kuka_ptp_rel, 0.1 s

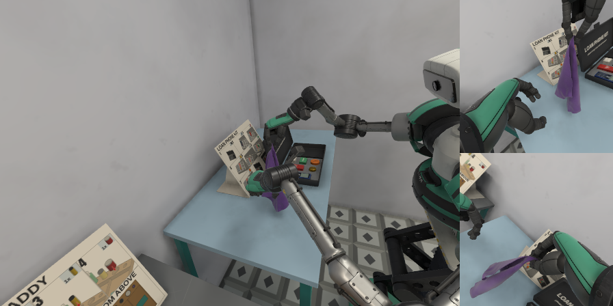R joints 83 27 -48 104 41 -96 43, 573 -59 315, 21 0 -98, 96 17 20, 0, tips 15 39 125, 24 50 125, 6 50 127, -10 43 56, -22 42 51. L joints 71 55 -51 108 79 -61 32, 545 113 224, -3 -40 -92, -93 36 -12, 41, tips 15 -19 124, 24 -75 125, 6 -75 125, -10 -40 66, -21 -39 60. Torso joints 229. Base. Camera 345 658 669, 46 -77 -44, -89 -44 -15

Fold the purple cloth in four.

L: PTP_REL {A1 -2.64, A2 1.59, A3 -0.05, A4 1.83, A5 -2.96, A6 1.82, A7 7.37}
L: GRIP(40.6)
